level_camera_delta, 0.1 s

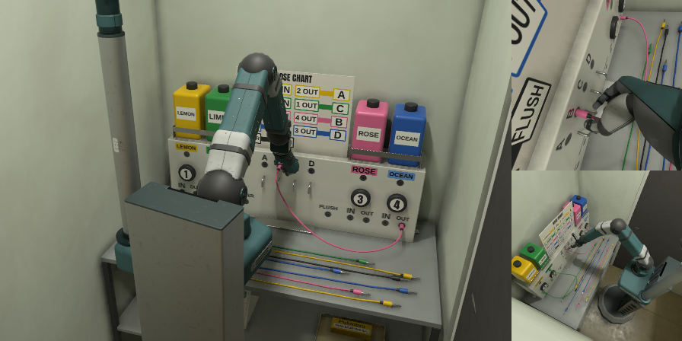R 101 805 1628, -35 58 74, 72 67 -19, 14, tips 15 26 124, 15 68 125, 7 43 71. Base. Camera 1072, 0 45 89, 100 -1 0

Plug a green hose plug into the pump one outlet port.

R499499498500500500496t501504500i500496500m500500503
